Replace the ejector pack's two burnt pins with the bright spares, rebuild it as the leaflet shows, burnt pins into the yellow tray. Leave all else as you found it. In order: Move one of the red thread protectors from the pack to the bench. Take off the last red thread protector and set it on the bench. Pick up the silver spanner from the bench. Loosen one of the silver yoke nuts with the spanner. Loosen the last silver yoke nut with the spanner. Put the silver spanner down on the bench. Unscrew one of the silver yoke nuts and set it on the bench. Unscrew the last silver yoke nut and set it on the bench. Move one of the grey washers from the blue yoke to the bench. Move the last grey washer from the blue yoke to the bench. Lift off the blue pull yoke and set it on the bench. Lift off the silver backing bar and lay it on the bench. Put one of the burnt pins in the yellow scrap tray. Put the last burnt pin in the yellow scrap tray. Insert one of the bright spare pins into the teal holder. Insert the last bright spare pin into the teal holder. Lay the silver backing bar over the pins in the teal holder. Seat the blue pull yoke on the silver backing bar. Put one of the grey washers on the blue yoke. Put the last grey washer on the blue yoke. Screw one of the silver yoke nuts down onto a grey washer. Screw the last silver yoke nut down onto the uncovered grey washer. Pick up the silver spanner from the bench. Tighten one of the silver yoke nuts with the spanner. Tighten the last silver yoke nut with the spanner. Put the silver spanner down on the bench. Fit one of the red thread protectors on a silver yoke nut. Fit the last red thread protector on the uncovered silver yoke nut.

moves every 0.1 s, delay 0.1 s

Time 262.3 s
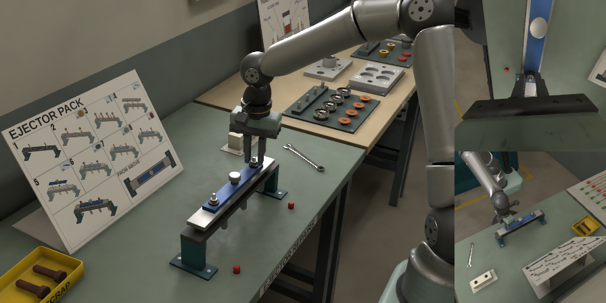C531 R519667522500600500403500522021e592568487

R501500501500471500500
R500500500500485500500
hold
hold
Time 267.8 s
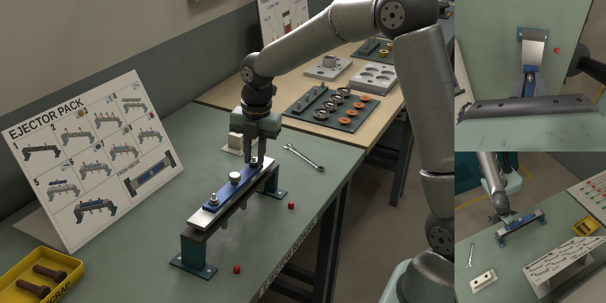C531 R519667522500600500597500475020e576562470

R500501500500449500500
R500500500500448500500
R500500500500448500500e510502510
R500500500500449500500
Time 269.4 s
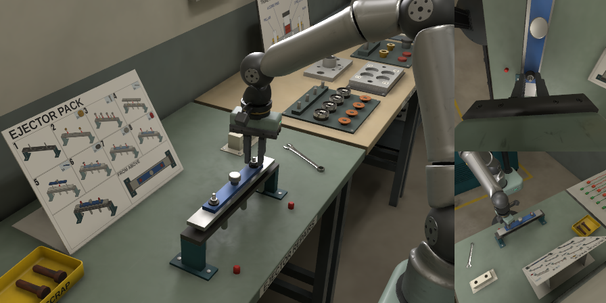C531 R519667522500600500402500522020e592568487

R500500501500471500500
R500500500500485500500
R500501500500496500500
hold
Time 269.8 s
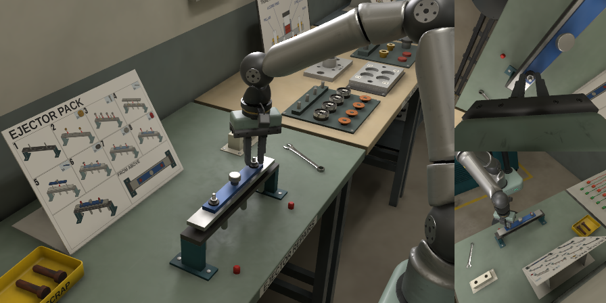C531 R519667523500600500403500477020e595571492

R500500500500500500487
R500500500
hold
hold
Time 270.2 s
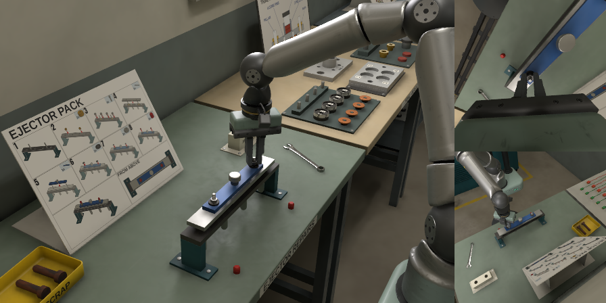C531 R519667522500600500403500476013e595571492

hold
hold
R500500500500516500500
R500500500500532500500
R500500500500542500500
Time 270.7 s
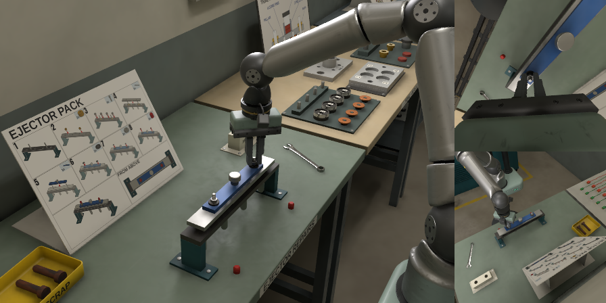C531 R519667522500600500401500486013e594570491

R500500500500548500500
R500500500500551500500
R500500500500552500500
R500500500500552500500e491495489
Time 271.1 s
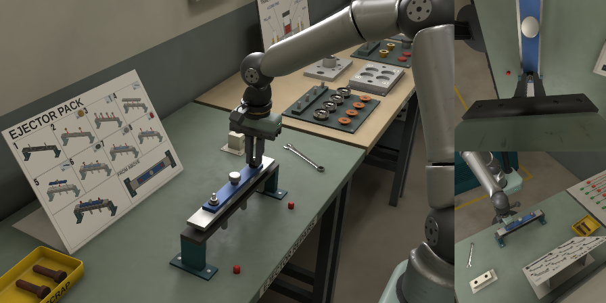C531 R519667522500600500416500554012e590566485

R500500500500551499500
R500500500500551499500
R500500500500552500500
R500500500500552500500
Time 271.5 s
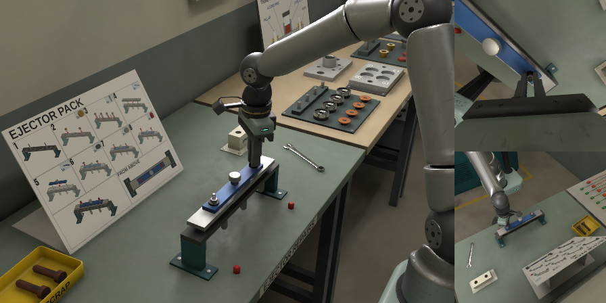C531 R519667522500600500479500598012e585564480

R500500500500551500500
R500500500500551500500
R500500500500552500500e493498493
R500500500500552499500
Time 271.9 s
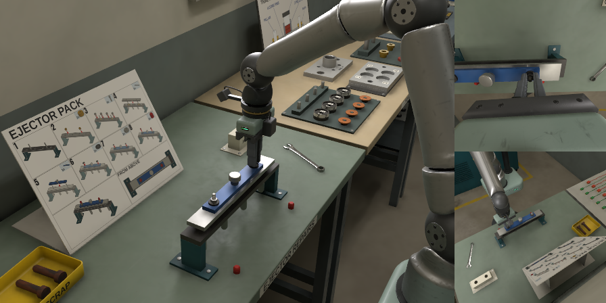C531 R519668522500600500555500583012e581563475

R500500500500551499500
R500500500500551500500
R500500500501551500500
R500500500501552500500
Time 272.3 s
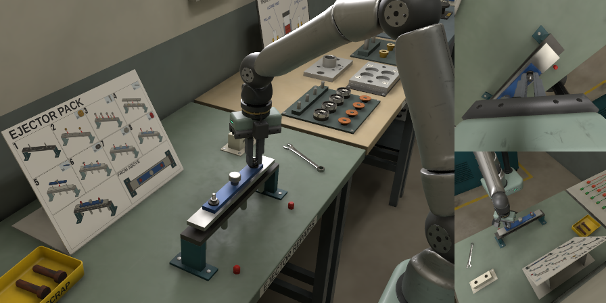C531 R519668522500600499598500519012e578562472

R500500500500552500500
R500500500500551500500e495500495
R500500500500551500500
R500500500500552500500
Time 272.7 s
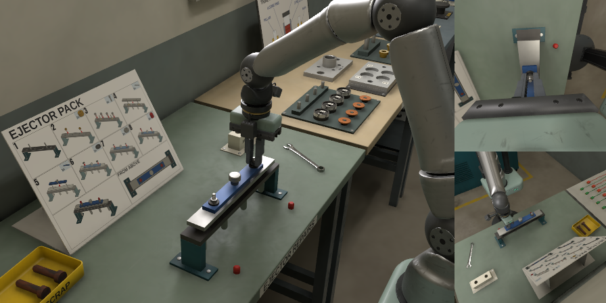C531 R519668522500600500583500444012e574562469

R500500500500552500500
R500500500500551500500
R500499500500549500500
R500499500500540500500
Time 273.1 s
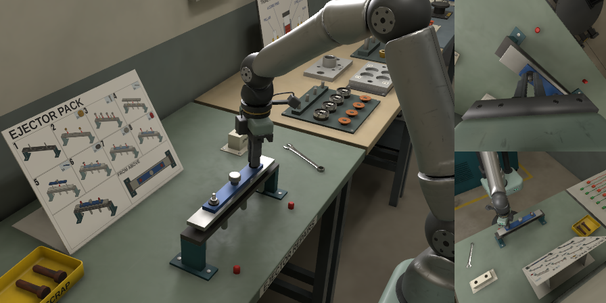C531 R519668522500600500518500402012e571562466

R500499500500529500510
R500499500500516500508
R500500500500503499500
R500501500500485499500
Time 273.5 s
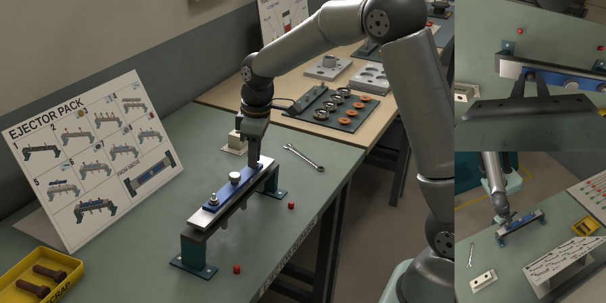C531 R519667522499600500472499404020e569562464

R500500500500469500500
R500500500500458501500e509499508
R500500500500451500500
R500500500500449500500
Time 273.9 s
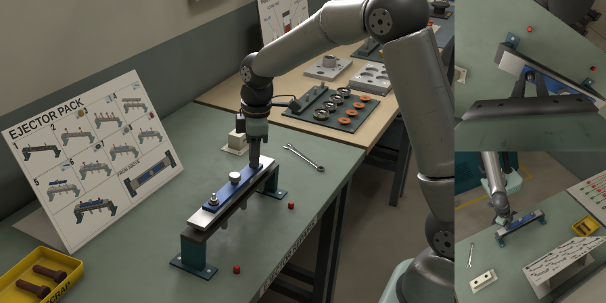C531 R519668522500600500513500401020e571562465

R500500500500449500500
R501500500500448500500
R500500500500448500500
R500500500500449500500
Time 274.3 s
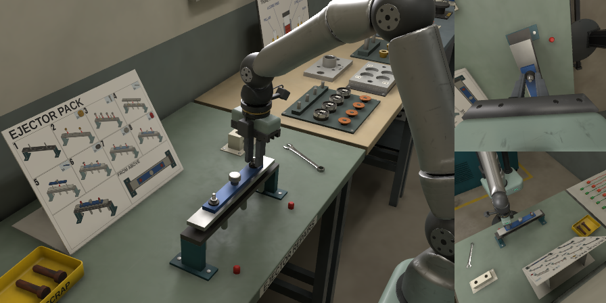C531 R519668522500600500580500439020e574562468

R500500500500449500500e509501510
R500500500499448500500
R500500500499448500500
R500501500500449500500
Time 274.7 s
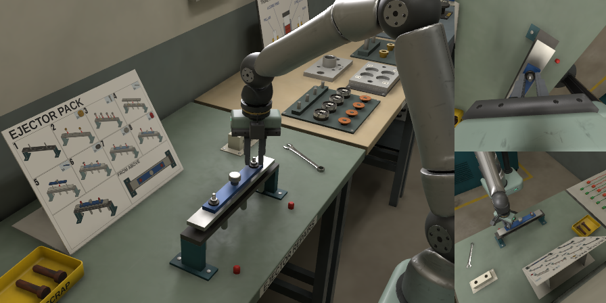C531 R519667522500600500599500514020e578562472

R500501500500449500500
R500500500500449500500
R500500500500448500500
R500500500500448500500e510504510
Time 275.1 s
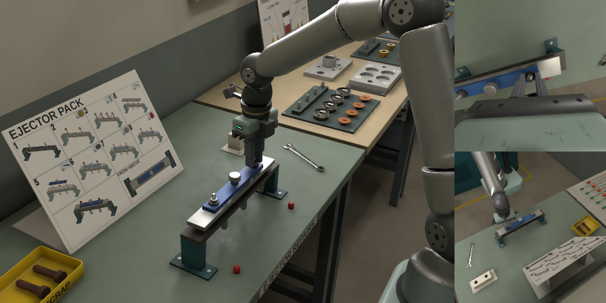C531 R519668522500600500560500580020e581563475

R500500500500449500500
R500500500500449500500
R500500500500448500500
R500500500500448500500
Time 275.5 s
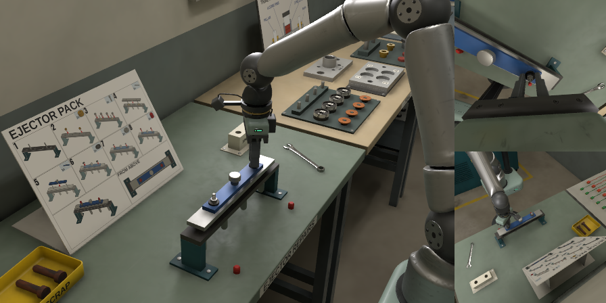C531 R519668522500600500485500599020e585564479

R500500500500449500500e512506514
R500500500500449500500
R501500501500449500500
R500500500500448500500
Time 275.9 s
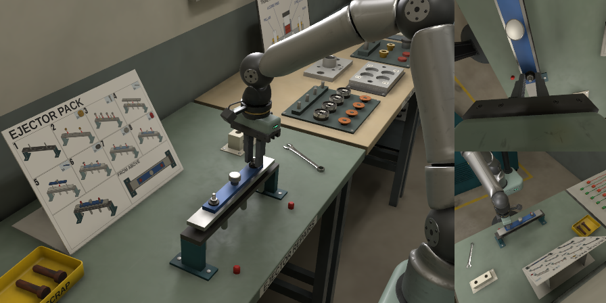C531 R519667522500600500419500558020e590567485

R500501500500450500500
R500501500500460500500
R500500499500471500500
R500500500500485500500
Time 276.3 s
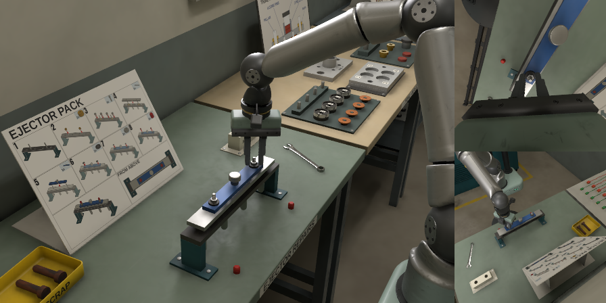C531 R519668522500600500400500490020e594570490

R500500500500495500500
hold
R500500500500501500487
hold
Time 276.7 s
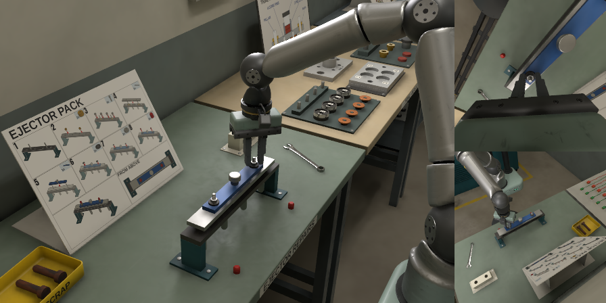C531 R519668522500600500403500476020e595570491

R500500500
hold
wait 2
R500500500500515500500
R500500500500531500500
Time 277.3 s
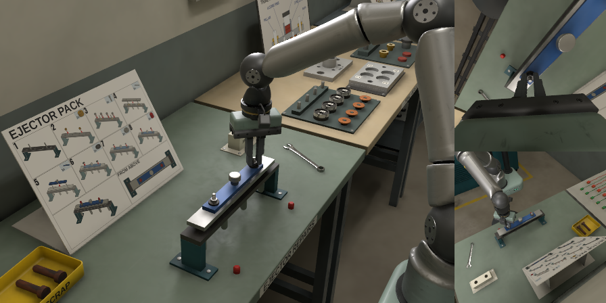C531 R519668522500600500403500477012e595570491

R500500500500542500500e493494491
R500500500500548500500
R500500500500550500500
R500500500500551500500
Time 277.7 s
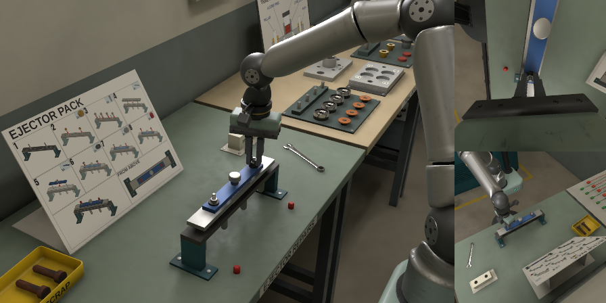C531 R519668522500600500407500536012e591568487

R500500500500551500500
R500500500500551500500
R500500500500551499500
R500500500500551499500
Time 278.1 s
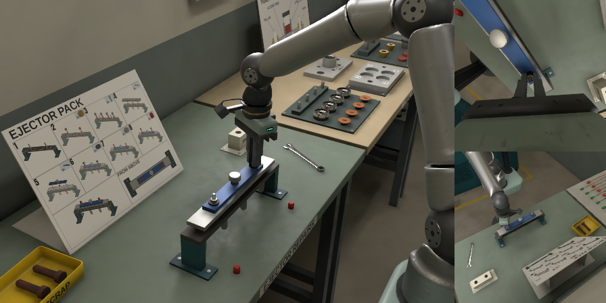C531 R519668522500600500459500591012e586565481

R500500500500551500500
R500500500500550500500e494497492
R500500500500551500500
R500500500500551500500
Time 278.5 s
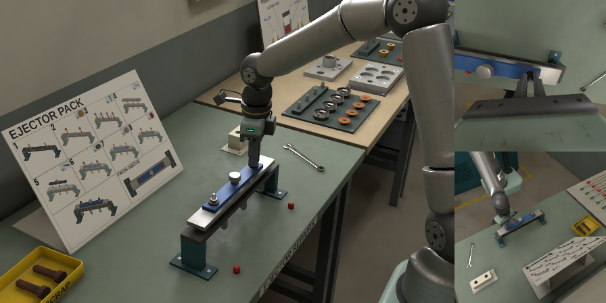C531 R519668522500600500535500594012e582563477

R500500500500551500500
R500500500500551500500
R500500500500551500500
R500500500500551500500
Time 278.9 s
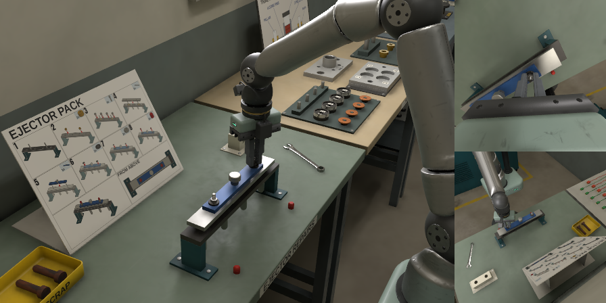C531 R519668522500600500591500541012e578562473

R500500500500551499500e494499494
R500500500500550499500
R500500500500551500500
R500500500500552500500
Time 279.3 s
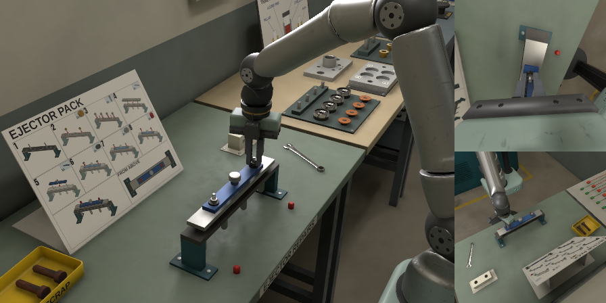C531 R519668522500600500594500465012e575562470

R500500500500551500500
R500500500501550500500
R500500500501541500500
R500500500500529500500
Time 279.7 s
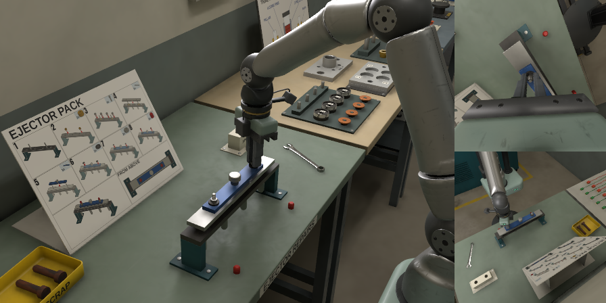C531 R519668522500600500543500410014e572562466

R500500500500516500500
R500500500500506500500
hold
hold
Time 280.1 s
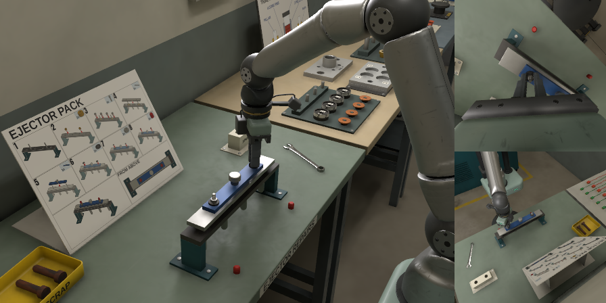C531 R519668522500600500517500401014e571562465

R500500500500500500513
hold
hold
hold
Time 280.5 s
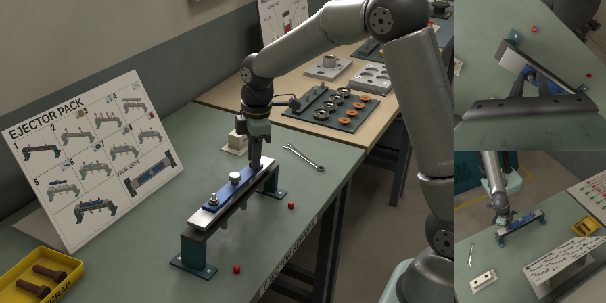C531 R519668522500600500516500401027e571562465

R500495500
R500485500
R503482504500498500500
R507488510500494500500
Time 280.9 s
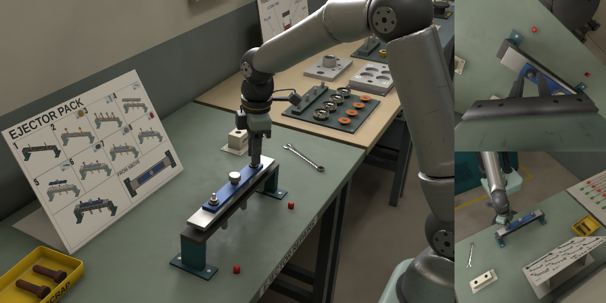C531 R519664523500600500517500401027e572561464

R513496519500486500500e508502511
R519502527500476500500
R522507532500469500527
R521510532500466500500
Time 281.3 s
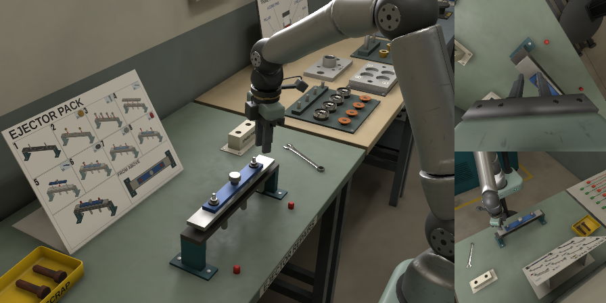C531 R526662532500600500543500410027e575561468

R522510532500465500500
R524512533500465500500
R523513534500465500500
R524514535500464500500
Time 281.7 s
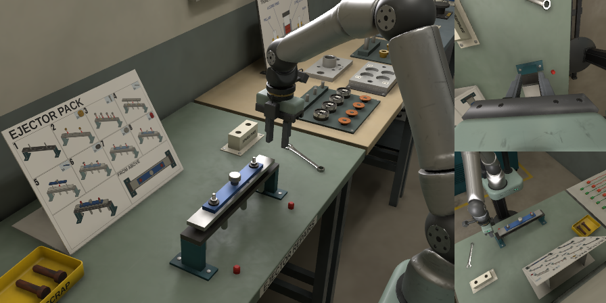C531 R536667547500600500583500444050e578565478

R524514535500464500500
R524515535500465500500
R523515534501465500500e516517528
R522515532501464500500e518518526
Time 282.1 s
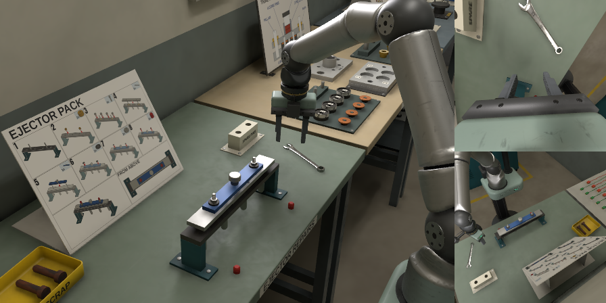C531 R546674562500600499600500496054e583572490

R522515531500466500500
R522517532500469500500
R520517528500476500500
R514515521501486500500
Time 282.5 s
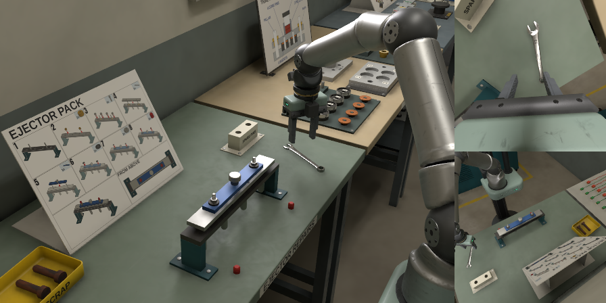C531 R556681576500600499590500544054e590581502

R508510512501493500500
hold
hold
R499500500
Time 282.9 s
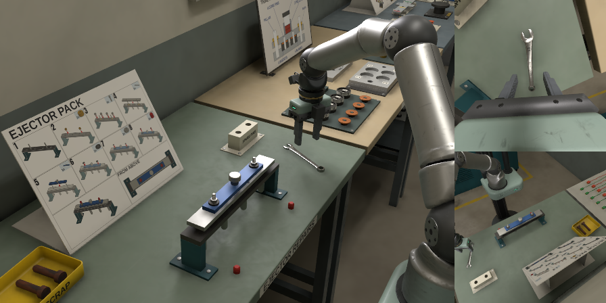C531 R559684581500600500585500552054e593586506

hold
R500504500500501500476
R500512500
R500521500
